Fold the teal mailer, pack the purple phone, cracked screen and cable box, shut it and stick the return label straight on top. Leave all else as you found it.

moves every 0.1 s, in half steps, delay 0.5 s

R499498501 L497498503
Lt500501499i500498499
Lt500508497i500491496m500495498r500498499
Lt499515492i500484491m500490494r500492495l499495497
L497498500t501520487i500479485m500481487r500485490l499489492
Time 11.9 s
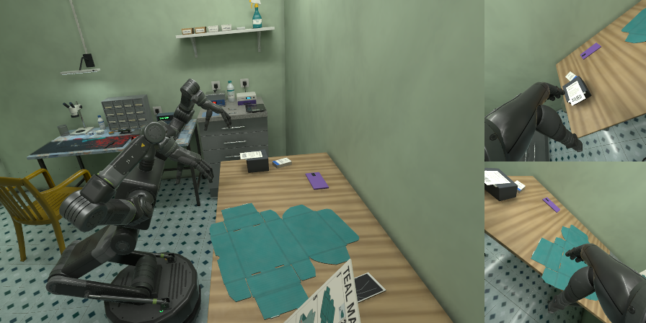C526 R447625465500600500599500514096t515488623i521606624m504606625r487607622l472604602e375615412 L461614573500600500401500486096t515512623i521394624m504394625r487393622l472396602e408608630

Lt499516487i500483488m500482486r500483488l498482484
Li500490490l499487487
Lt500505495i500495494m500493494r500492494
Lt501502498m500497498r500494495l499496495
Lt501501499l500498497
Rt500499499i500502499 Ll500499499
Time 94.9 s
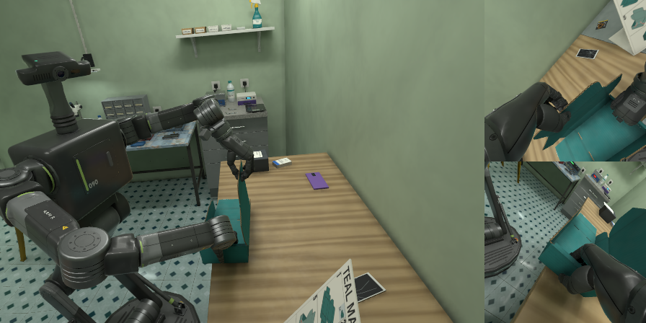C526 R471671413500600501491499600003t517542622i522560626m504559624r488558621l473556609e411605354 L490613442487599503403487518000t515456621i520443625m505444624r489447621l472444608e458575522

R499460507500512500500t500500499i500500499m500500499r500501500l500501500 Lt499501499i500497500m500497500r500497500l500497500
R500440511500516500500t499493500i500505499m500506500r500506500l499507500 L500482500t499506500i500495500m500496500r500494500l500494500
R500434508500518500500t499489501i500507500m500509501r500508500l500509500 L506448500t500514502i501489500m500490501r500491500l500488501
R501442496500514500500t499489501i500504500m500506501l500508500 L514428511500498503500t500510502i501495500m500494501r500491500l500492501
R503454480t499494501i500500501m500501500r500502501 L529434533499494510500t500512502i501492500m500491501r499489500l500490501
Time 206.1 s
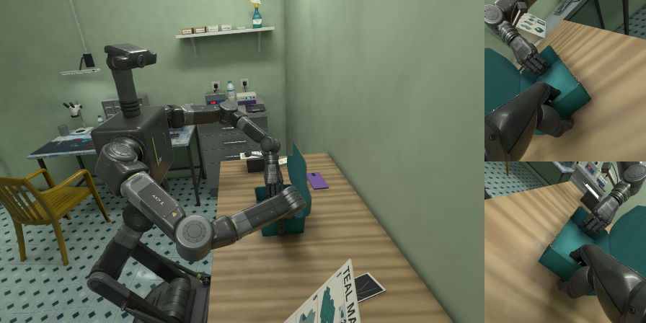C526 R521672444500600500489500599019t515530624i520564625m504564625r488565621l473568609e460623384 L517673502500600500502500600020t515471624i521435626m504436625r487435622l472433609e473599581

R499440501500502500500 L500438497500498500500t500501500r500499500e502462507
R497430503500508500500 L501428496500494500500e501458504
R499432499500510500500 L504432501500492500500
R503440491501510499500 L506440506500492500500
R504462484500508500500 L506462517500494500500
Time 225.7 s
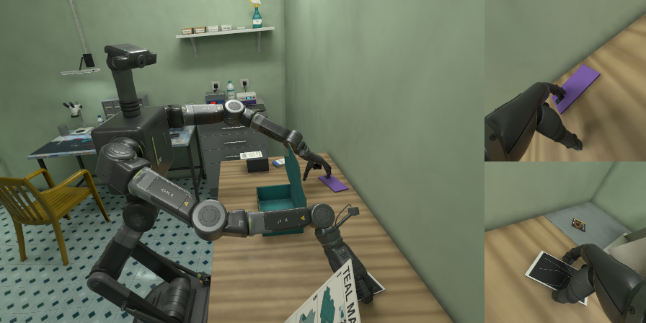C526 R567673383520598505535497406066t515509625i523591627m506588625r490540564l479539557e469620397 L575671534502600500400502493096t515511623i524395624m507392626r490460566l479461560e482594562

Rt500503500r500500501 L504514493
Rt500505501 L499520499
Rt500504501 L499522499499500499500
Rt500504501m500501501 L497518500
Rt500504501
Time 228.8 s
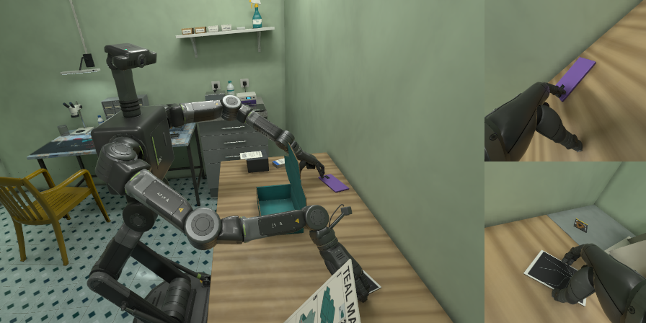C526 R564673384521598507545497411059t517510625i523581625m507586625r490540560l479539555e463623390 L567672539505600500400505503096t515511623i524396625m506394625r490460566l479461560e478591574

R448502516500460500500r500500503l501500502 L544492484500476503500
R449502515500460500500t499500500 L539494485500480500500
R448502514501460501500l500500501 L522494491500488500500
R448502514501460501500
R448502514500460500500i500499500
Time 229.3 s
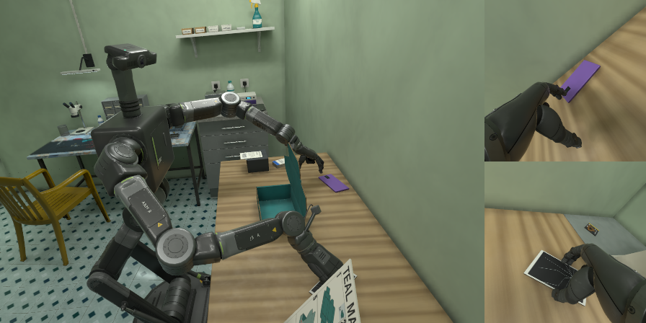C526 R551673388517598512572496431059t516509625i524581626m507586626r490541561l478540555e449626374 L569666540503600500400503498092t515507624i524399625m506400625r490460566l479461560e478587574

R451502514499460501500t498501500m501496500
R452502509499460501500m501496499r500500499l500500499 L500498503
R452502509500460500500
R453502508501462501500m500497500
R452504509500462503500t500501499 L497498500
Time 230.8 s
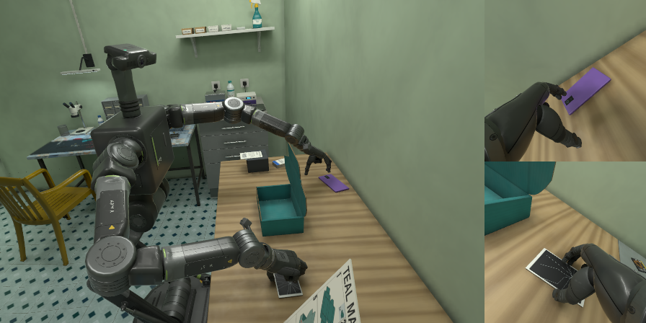C526 R518673396500598521597495524061t515510625i524583626m506587625r490541565l478539559e423611353 L576665537501600500401501485092t515507624i524399625m506400625r490460566l479461560e482591562

R451504508500458503500m501496500
R449504506500458503500
R449504504499460504500m501496500
R449504504499460504500
R449504504500460503500
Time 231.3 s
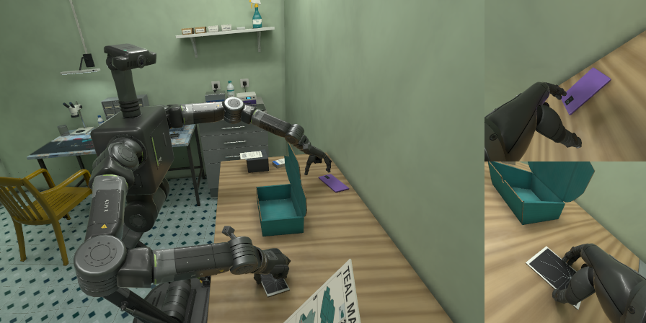C526 R507673397493598519584495554062t515509625i524585625m506586625r490541566l478539559e419609351 L576665537501600500401501485092t515507624i524399625m506400625r490460566l479461560e482591562

R449504504500458503500
R449504504500458503500
R449504504499460501500t499501499
R449504504497460503500t499502499m500497501
R449504504497460503500
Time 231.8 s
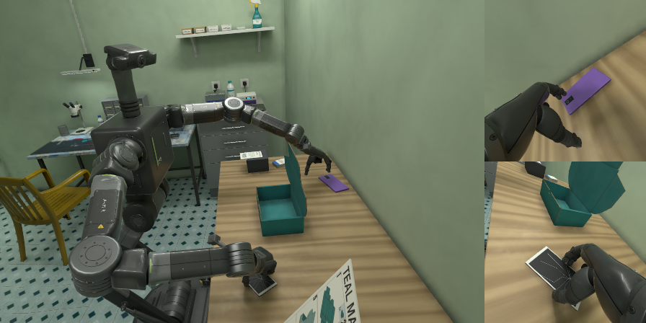C526 R496673398487598516561496579062t515508625i524585625m506585625r490541566l478539559e417608351 L576665537501600500401501485092t515507624i524399625m506400625r490460566l479461560e482591562

R449504504500458503500m500498501
R448504505500460503500
R449504504499466501500
R451504502497474503500t499503501m501499501
R452504501497480503500
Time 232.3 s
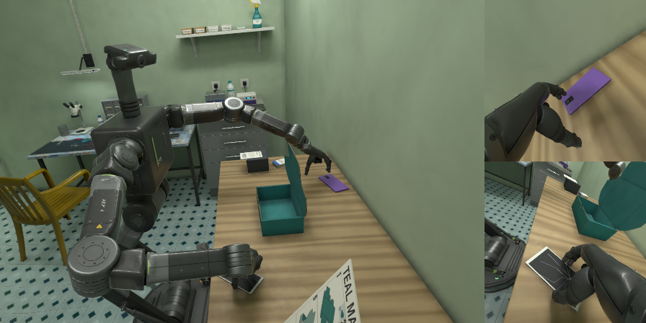C526 R484673398483598510532496595062t515507624i524585625m506584625r490541566l478539559e416608350 L576665537501600500401501485092t515507624i524399625m506400625r490460566l479461560e482591562

R459504499499486501500t499504501
R472506500m501499500
Rm501499500
hold
hold
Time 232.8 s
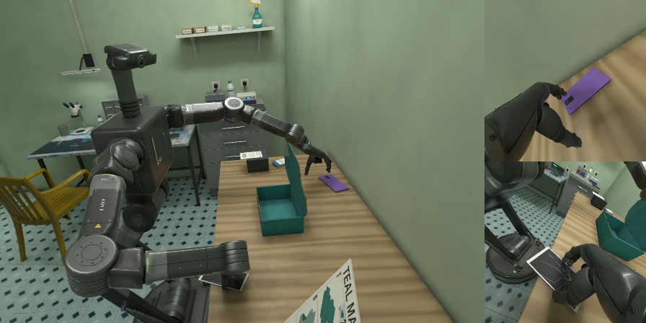C526 R473673399480598505503496600062t515507624i524585625m506584625r490541566l478539559e415607350 L576665537501600500401501485092t515507624i524399625m506400625r490460566l479461560e482591562

R493504502499498501500t501504500 L497498503
R496504504499496501500m501499501 L496498507500498500500 B500500498
R499504507e511502503 L493496516 B501500495
R504504510499496501500 L489496523500496500500 B501500491
R507504513499494501500m500499500 L488498533500494500500 B501500489
R509506517499492501500 L482500538500494500500e491488530 B501500486
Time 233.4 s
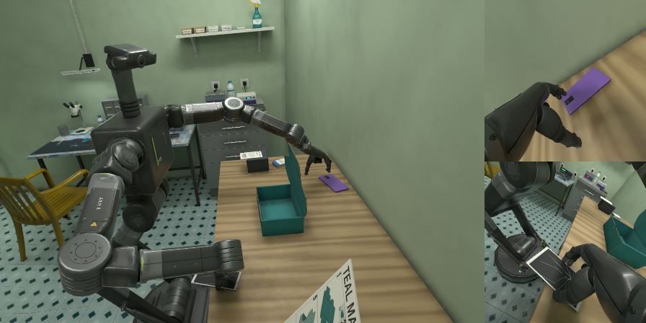C526 R469673399480598503498496600062t514508625i524585625m507585625r490541566l478539559e413605349 L576665537501600500401501485092t515507624i524399625m506400625r490460566l479461560e482591562

R510504518499492501500 L480498547500492500500e489484534 B502501484
R513504521500490500500m499498500 L477498550500492500500e485480538 B502501481
R516504524500490500500t501503500 L477498556500492500500e484486543 B502500480
R517504525499490501500 L474498558500492500500 B502500479
R517504525499490501500 L474496558500490500500 B502500478
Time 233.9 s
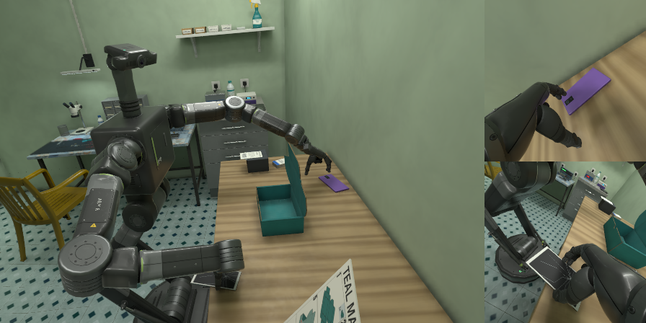C526 R469673398480598503497496600061t515509625i524585625m507585625r490541566l478539559e413606350 L576665537501600500401501484092t515507624i524399625m506400625r490460566l479461560e484590564

R520504525499488501500 L474498558500490500500 B502500478
R520504525499488501500t502503500m500498501 L474498558500490500500 B502500478
R519504524500490500500 L474498558500490500500 B502501479
R517504522500492500500t501503499 L477498556500490500500e484490537 B502501480
R515504522499492501500m500497501 L478498551500492500500e485490533 B502500482
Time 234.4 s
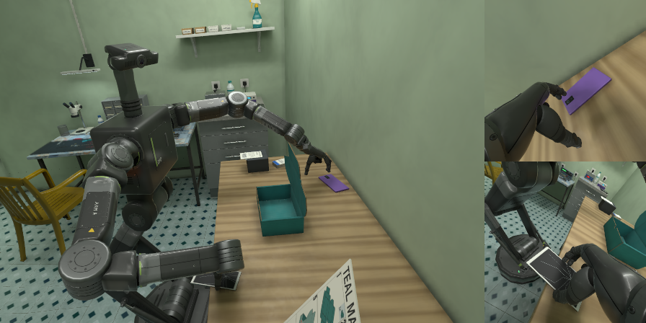C526 R469673398480598503497496600061t514509624i524585625m506585625r490541566l478539559e411611351 L576665537502600500401502485092t515507624i524399625m506400625r490460566l479461560e487586568

R514504520499492501500 L480498544500494500500e484490531 B502500483
R510504515499492501500 L484496537500494500500 B502500486
R507504513t500503501 L485498530 B501500489
R506504508497496500500 L490498524500496500500 B501500492
R502504507499496499500m500499500 L492498514 B500500494
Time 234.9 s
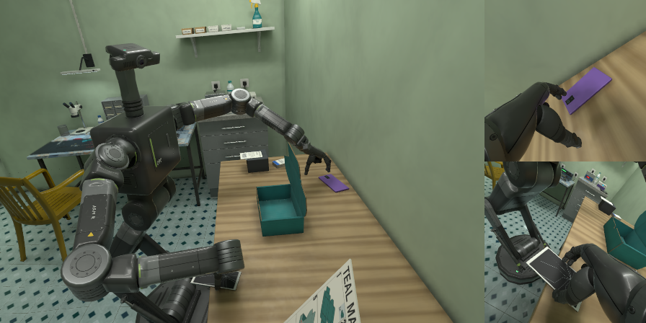C526 R469673399480598504497496600061t515509624i524585625m506585625r490541566l478539559e409617354 L576665537502600500401502484092t515507624i524399625m506400625r490460566l479461560e490584572

hold
hold
Rt499503500
hold
hold
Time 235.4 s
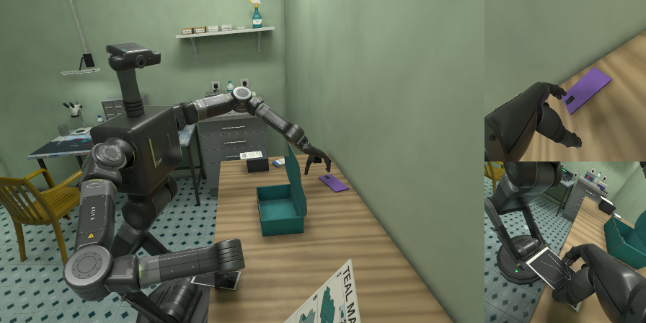C526 R469673399480598503497496600061t516509624i524585625m506585626r490541566l478539559e409619356 L576665537502600500401502485092t515507624i524399625m506400625r490460566l479461560e492582574

R497494500500500500500t499497500i500505500m501505500 L521500484500494500500t500499500i500501500e510518479
R497490500t498490500i500511500m501512500 L543502470500488500500t500493501i500503501m500503500r500500499l500500499e525532449
R496488501500502497500t499488500m500513500 L554506458500484500500t500497500i500502500m500502500r499500500e531532425
R490490502499506496500m500507500 L555506461500484500500t500495501i500502500m500502500r500500499
R476492505498512493500t501497500 L548510465500486500500t500490501i499506500m500505500r500500498l500499498
R462496508497518489500m500499500 L536518474500490500500t500499500i499500500m500501500r500500501l501500500
R456498511497522483500 L521524484t500504499i500499500r500500501l500500501
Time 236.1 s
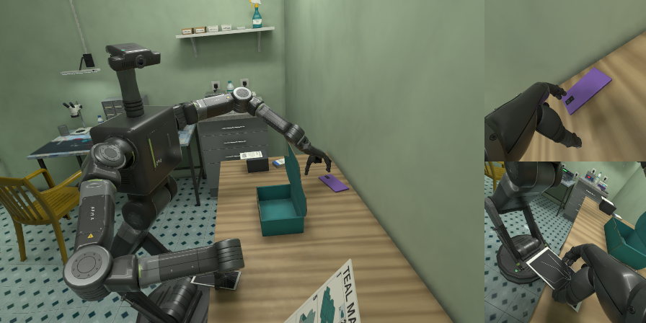C526 R468673399480598503497496600062t516509624i524586626m506585625r490541566l478539559e409619356 L578665536502600500401502483092t515507624i524400625m506400625r490460566l479461560e493584573

R453498511497524483500 L507530496
R456498511497524486500 L499530501
R459500511497524486500 L499526501
R468504510498518487500 L500514500
R476508507500512492500 L499506501
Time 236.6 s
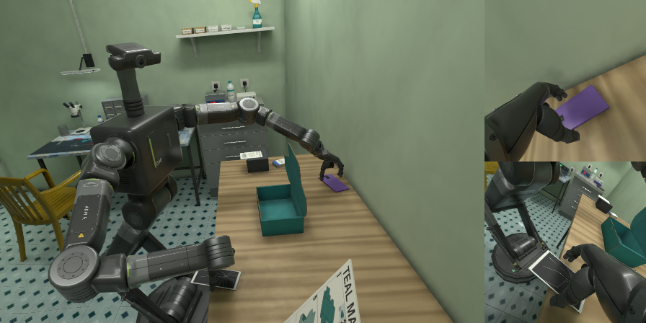C526 R465671400485599503504498600084t515497625i524596626m507597625r490541566l478539559e401616353 L590668527500600500404500471077t515497626i523405626m506405625r490460565l479461558e500592554

R487514504499506496500
R494518503 Lm501499500
R499512501
Lm501498500
L499504501500500500500
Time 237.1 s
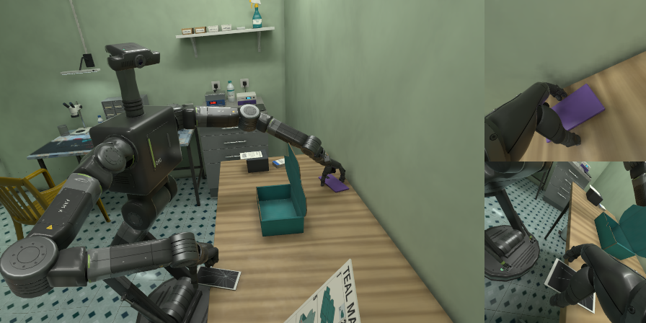C526 R455672402499600502524499597083t515498625i524596626m507596625r490541566l478539559e385604349 L591674526501600500404501471085t515503624i524403626m506404625r490460566l478461560e500598549

Lm501498501
hold
Lt501500500
Lt501497500i500501499m500502500
Lt501491500i500507500m500508500
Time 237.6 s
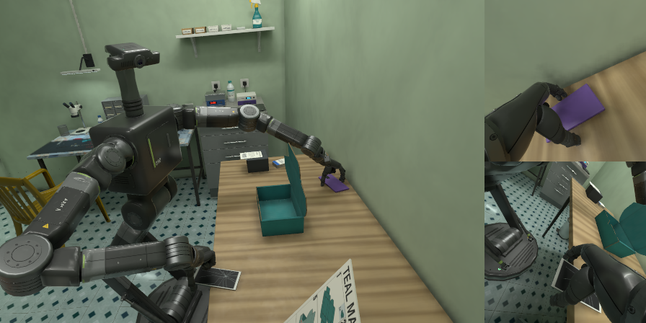C526 R453675402500600501526499596083t515498625i524596626m507596625r490541566l478539559e383604349 L592674526501600500404501471086t514504624i524403626m506403625r490460566l478461560e500598549

Lt501487500i500511500m500512500
L497502503t500486500i500512500m500512500
Lt500486500i500498500m500512500
R500498503 Lt500497501i500499500m500501500
Lt501487500i500506500m500505499r500500499l501500499
Lt501476499i499513500m500510499r500500497l501500497
Lt502468496i499515499m499515497
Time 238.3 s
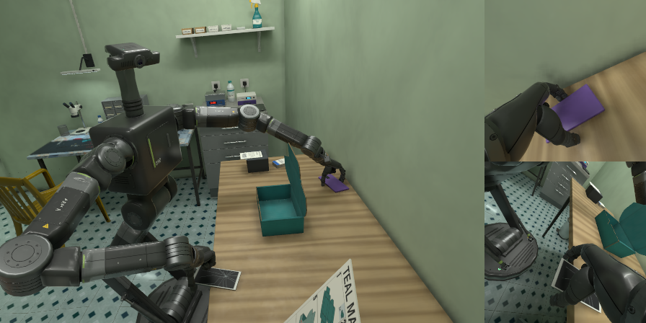C526 R453675402500600501526499596083t515498625i524596626m507596625r490541566l478539559e383604349 L592674526502600500404502471076t515500624i524409626m506408625r490460566l478461560e500598549

Li499513499r500500497l501500497
Lt502468496i499514499m500515498r500500497l501499498
Ll501499498
Lr500500497l500500498
Ll500500498
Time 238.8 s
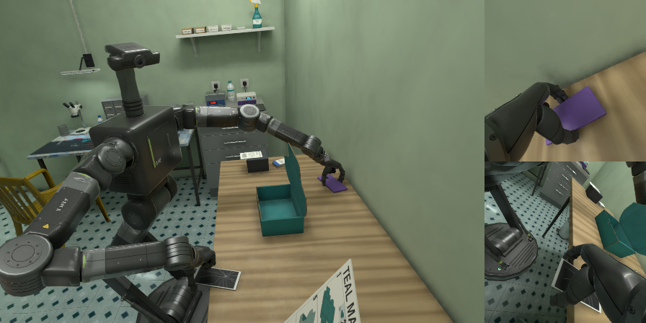C526 R453675402500600501526499596083t515498625i524596626m507596625r490541566l478539559e383604349 L591674526501600500404501471066t515495624i524413626m507413625r490460565l479461558e500597549

Lr500499497l500500498
hold
Rt500505500i500495500m500495500 L500496503r500499498l500499498
Rt500510500i500489500m500489500 L499482504
R500496503t500511500i500489500m500488500 L490458504
Rt500510500i500490500m500489500 L472432503m499515497r499499499l500499499e497440550
Rt500499500i500501500m499500500 L446426509e487428571
Rt500507500i500498500m499498499r500500499l501500499 L427434521500504500500e473430588
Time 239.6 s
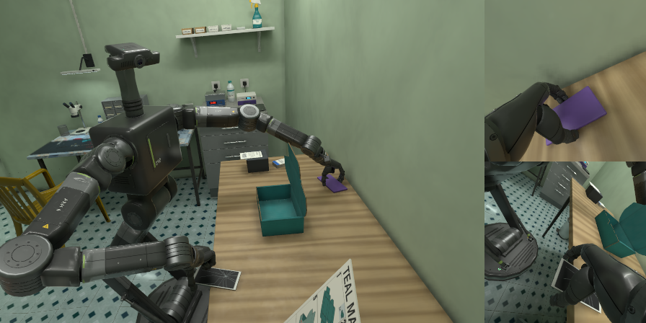C526 R453675402500600501526499596083t515498625i524596626m507596625r490541566l478539559e383604349 L591674526501600500404501471065t515494624i524414625m507414625r490459558l479460553e500598549

Rt500516500i499495500m500495499r500500497l501500497 L411450531500506500500r500498499
Rt501520499i499491500m500491499 L402462536499508501500
Rm500491499r500500497l501500497 L397470534500508503500
R500498500t501519499i500490500m500490499r500500497l501501497 L393474527500508503500e445478586
L391478517499508501500e446480573
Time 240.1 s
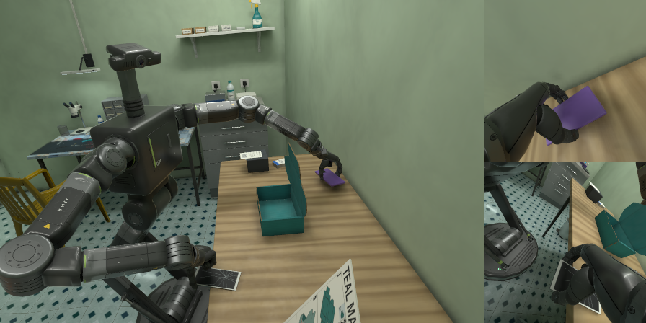C526 R454675402500600501526499596066t515504625i524585626m507586626r490541566l478539559e383604349 L586664526502600501404502471065t515494624i524414625m506414625r490458556l478458551e499587559

Rr500500497l500500498 L391482509499506501500
R497492500i499490499l500500498 L390490499500506503500
R500478500r500501497l500500498 L388494492500508503500e456518549
R506464500 L389496485501508501500e461522543
R517450503 L395498479500508500500e469520532
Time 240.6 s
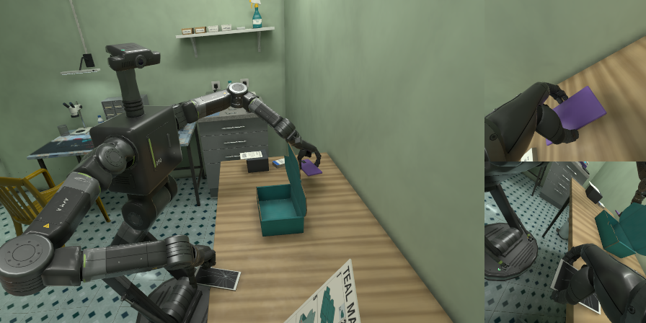C526 R454675403500600501526499596064t515507625i524586626m506586625r490540562l479539555e383604349 L562654534502600501403502477065t515494624i523414625m506414625r490457556l478458551e487578583

R530442504501502499500r500501498l500501499 L405496469500508500500e486508512
R537446508 L422500457500508503500e507500493
R543452511500510500500 L440500444500506503500e528494474
R548458516500524500500r499501499l500501499 L459498430500506503500e547492451
R553466523501534501500 L477498417e563488433
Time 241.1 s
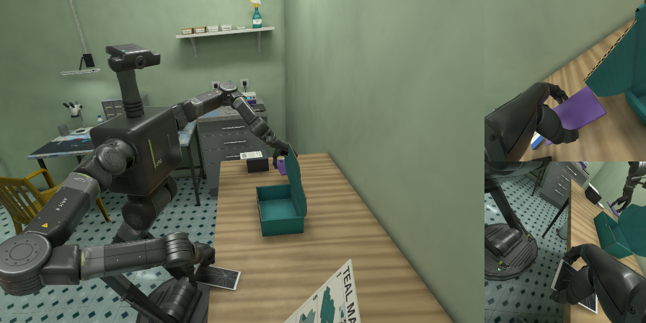C526 R454672402500600501526499597064t515507625i524585625m507586625r490541558l479540552e383603349 L535652534502600500402502483065t515494624i523414625m506414625r490457556l478458551e475579597

R554470527500536500500 L494498405500504500500e569492414
R556472532500536500500 L507498395500504500500e570490398
R554476530500536500500 L512500392500506500500e562494396
R556474532501536499500 L517496388e555496392
R554474530500536500500 L515498389500504500500e545502393
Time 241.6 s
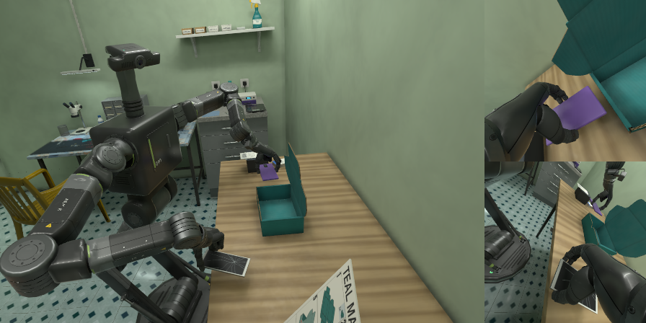C526 R463659405501600501534499594064t515507625i524585625m507586625r490542556l478541551e388605349 L517652522502600500401502489065t515494624i523414625m506414625r490457556l478458551e478579594

R553472532499536499500 L515496389499504501500e535502395
R553472532499538499500 L515496389500506500500e528506396
R541478526501530499500e545514513 L513496415e517506419
R521488515501516499500 L504498456499502499500e508506460
Lt501468495e500498492
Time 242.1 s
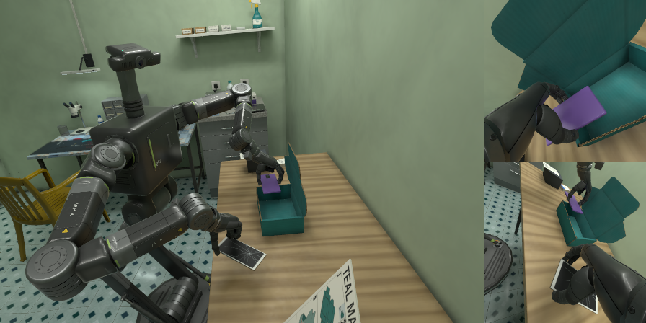C526 R478652412500600501561499579064t515507625i524585625m507586625r490543556l478541551e399610351 L518652496501600501400501492065t515494624i523414625m506414625r490457556l478458551e495578569

L497498506
hold
hold
hold
hold
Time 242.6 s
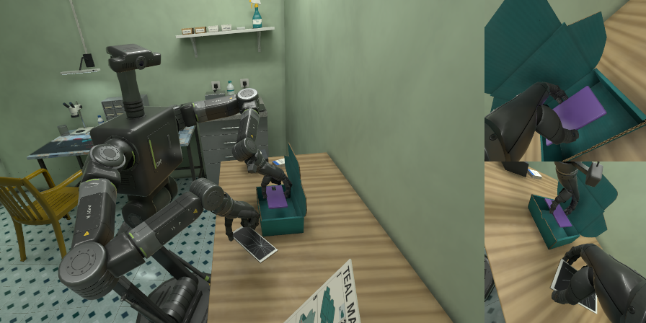C526 R489647417501600502580498560064t515507625i524585625m507586625r490543556l478541551e410614354 L521652473501600501400501495065t515494624i523414625m506414625r490457556l478458551e501579547

hold
R496496501 L499494501
hold
hold
hold
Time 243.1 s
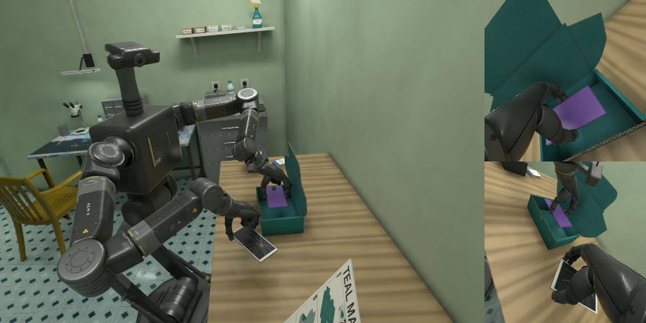C526 R489647418501600501580498560064t515507625i524585625m507586625r490543556l478541551e410613354 L521652473501600500400501496065t515494624i523414625m506414625r490457556l478458551e500579547

L497526503
L497556503500498500500
L497572503
L499568501e503538483
L497556500
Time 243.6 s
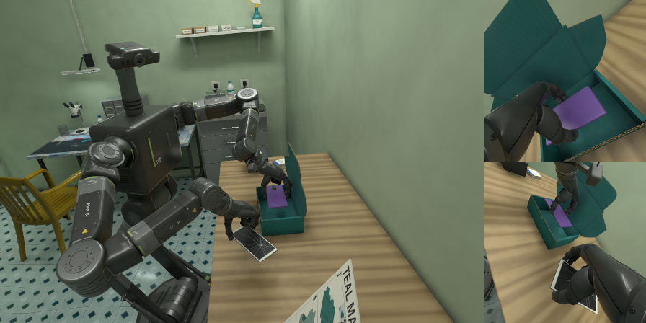C526 R489647418501600501580498560064t515507625i524585625m507586625r490543556l478541551e410613354 L521652473501600500400501496065t515494624i523414625m506414625r490457556l478458551e500579547

L497544500
L499532501
L499526504t500476498i499511500m500511499
L497514503t500492500i500504500m500504500
Lt500501500i500499500m500499500
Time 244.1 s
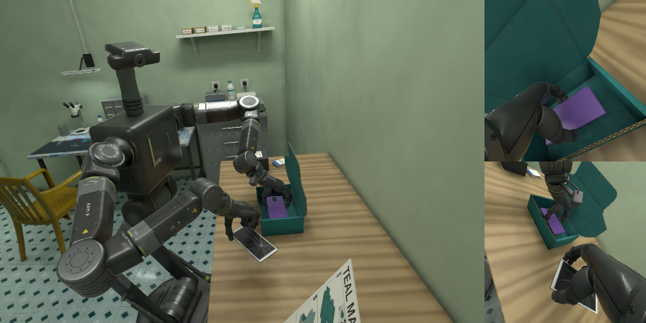C526 R489647418501600501580498560064t515507625i524585625m507586625r490543556l478541551e410613354 L521666473501600500400501495065t515494624i523414625m506413625r490457556l478458551e501586545

Lt500501500i500499500m500499500
Lt500502500i500498500m500499500
L497502503t500502500i500498500m500498500
Lt501507500i500495500m500494500r500501501l500501501
Lt501509500i500493500m500490500r500501502
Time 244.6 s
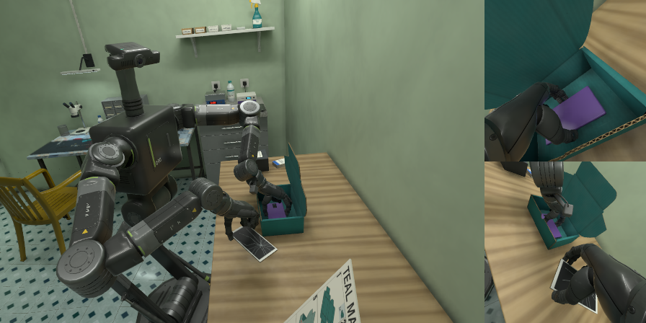C526 R489647418501600501580498560064t515507625i524585625m507586625r490543556l478541551e410613354 L521673473501600500400501494066t514494624i523413626m506413625r490457556l478458551e501592543

Lt501509500i500495500m500490500r500502506l500501504
Lm500492500r500501504l501501503
Lt500499500m500494500r500501507l501501506
Lt500495501i500501500m500501500r500501506l501501506
Lt500484502i500507501m500509500r500501502l500500503
Lt501473501i499512501m500515500r500500497l500499498
Lt501468500i499514501m500516500r500500497l501500497
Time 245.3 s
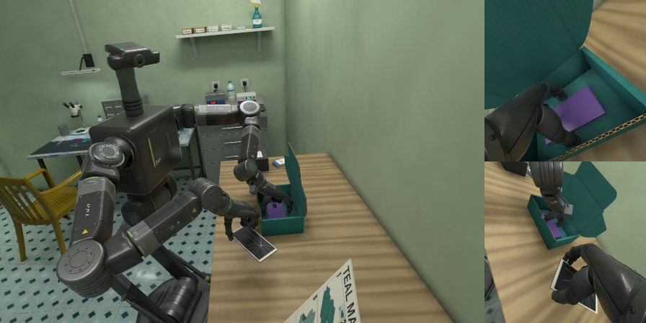C526 R489647418501600501580498560064t515507625i524585625m507586625r490543556l478541551e410614354 L521673473502600500400502495086t515505624i523405626m506403625r490459560l478460553e501592543

Lt501504499i500494499m500495500r500500502l500500501
Lt500509498i501490498m500492500r500500502l500500502
L500482503t500510498i501490498m500491500r500500502l500500502
L496442501t500509498i500497499m500497499r500500502l500500501e500464506
L496406504t500502500m501500500e499444516
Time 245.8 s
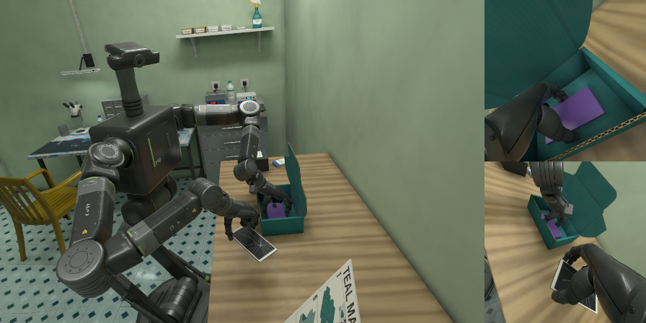C526 R489647418501600501580498560064t515507625i524585625m507586625r490543556l478541551e410613354 L521673473501600500400501495068t515495626i523412626m506411625r490460563l478460557e501592543

L494398509t500499501i500502501m500501500r500500501l500501501e497436520
L492416528500506500500t500494501i500505501m500504501
L491440558500518500500t501490501i500506501m500504500r500500499l501500500
R509496520499504499500 L489462586500526500500t500499500i500502500m500502500r499500500
R522500555497512500500t500519498m500490498 L486480603500530500500t500498500i500501500m500502500r499500500e457480628
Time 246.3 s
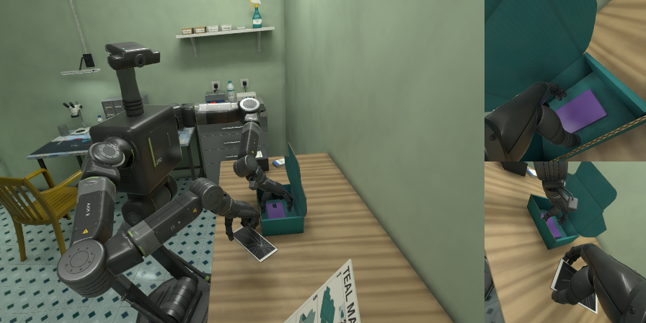C526 R489647418501600501580498560064t515507625i524585625m507586625r490543556l478541551e410613354 L521666473501600500400501495086t515504624i524403625m506403625r490460566l478460559e501589544

R531502580499518501500 L486484609500532500500t500487500i500507500m500508499r500500498l500500498
R537502589500520500500 L488484611500532500500t500498500i500501500m500502500r501500500l500501500
R535504587500522500500 L485488611501532501500t500503500i500498500m500498500l500500501
R535502587499522499500 L485484608500532500500t500508499r500500501
R534502586499522499500 L486484606500532500500m500498500
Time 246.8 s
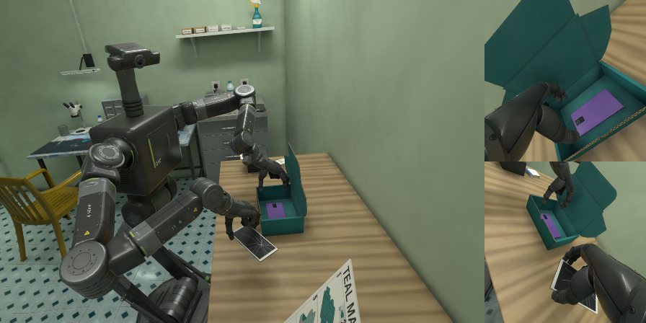C526 R490647419501600501581498559064t515507625i524585625m507586625r490543556l478541551e411614355 L519650485502600500400502507075t515498625i524408626m506407625r490460566l479461559e498577560

R534502586501522499500 L489486606500532500500
R535502584501520499500 L493492605500532500500
R535502584499520499500 L502494605500532500500
R535502584499522499500 L510500602501532501500
R535504584500522500500 L519506599501532501500
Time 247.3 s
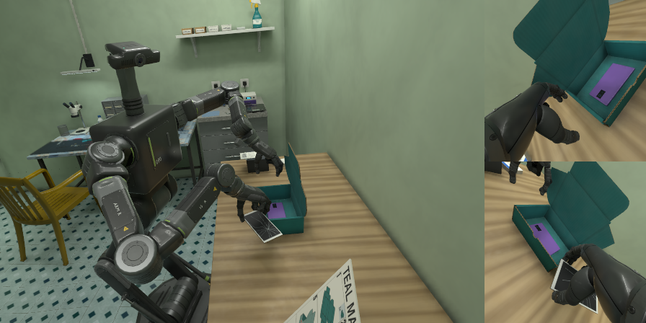C526 R499649441501600500590499543064t515506624i524585625m507586625r490543556l478541551e430622368 L516647513502600500406502535074t515498625i524408626m506408625r490460566l479461560e478577593

R537504583501520499500 L530512596500532500500
R537502583501520499500e550494590 L538518593501532499500
R535502581499520499500 L544522590501532499500
R537502583499522499500 L548524591501532499500
R527502565500516500500 L550524590500532500500
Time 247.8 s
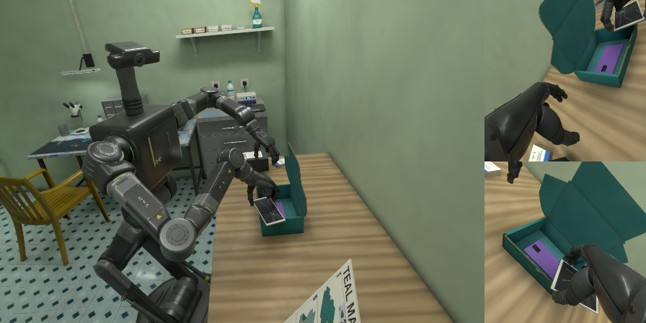C526 R509650463501600500597499525064t515506624i524585625m507586625r490543556l478541551e448628388 L517646539501600499419501559075t515499624i524408626m506408625r490460566l479461560e450585613

R512500531501508499500 L548528588500534500500
R501498504 L549526587501534499500
L551524588501532499500
L541518567501524499500
L520510536501514499500
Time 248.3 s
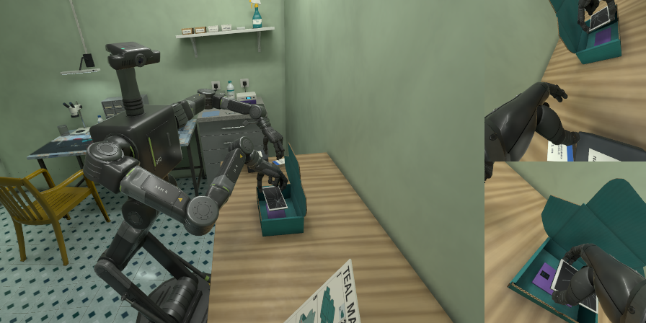C526 R518651484501600500600499507064t515506624i524585625m507586625r490543556l478541551e460627411 L528651563501600499438502578075t515499624i524408626m506408625r490460566l479461560e444587615

L504500510
Rt502520499i499491500
hold
R499498499
L499498499
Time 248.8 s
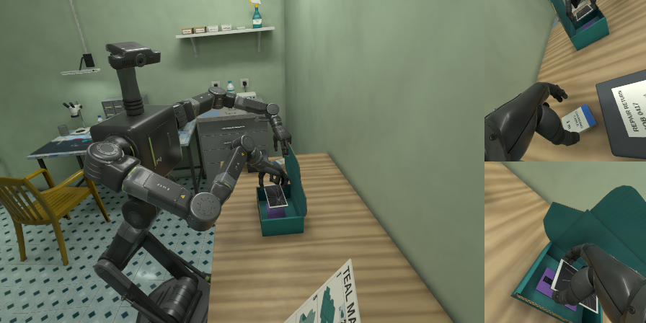C526 R520651486502600500600498505064t515506624i524585625m507586625r490543556l478541551e461626416 L539658583500600498459502591075t515499624i524408626m506408625r490460566l479461560e459585609

R499514499 L499510499
R497540500 L497528500
R497564500 L496542501
R499570499 L499544501
R499562499 L497538500
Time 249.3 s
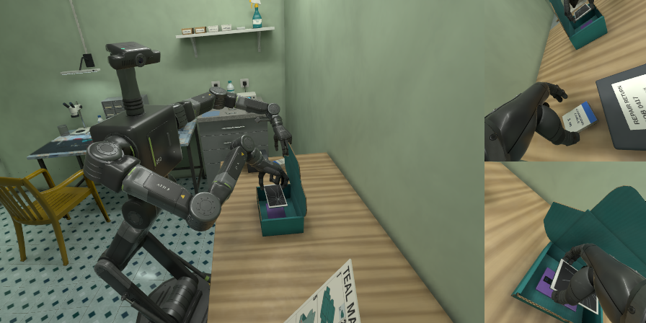C526 R519651487502600500600498506064t516506624i523585625m507586625r490543556l478541551e461626416 L540658584501600499460501592075t515499624i524408626m506408625r490460566l479461560e460586608

R499546499e490512502 L497530500
R499530499 L499524499
R497524497 L499522499
R496518499 L496516499
hold
